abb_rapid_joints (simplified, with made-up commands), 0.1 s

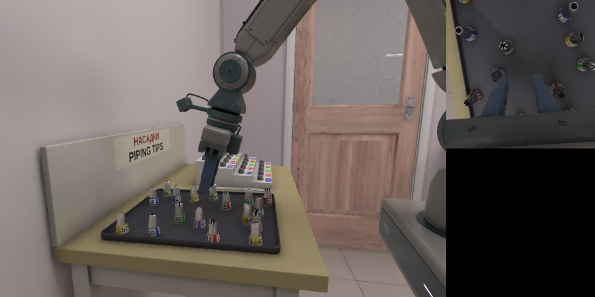R joints -1 18 2 123 2 24 -7, 523 29 82, 26 4 -97, 15 -99 0, 33. Torso joints 527. Camera 336 484 233, 31 -94 -16, -95 -32 -1
MoveAbsJ [-1.3,18.5,1.8,122.5,2.1,23.9,-7.5], v10, fine, tool0;
g_MoveTo 32.5;
Set_torso [526.9];

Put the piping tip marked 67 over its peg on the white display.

MoveAbsJ [-7.2,19.9,0.7,122.5,0.7,22.6,-0.7], v300, fine, tool0;
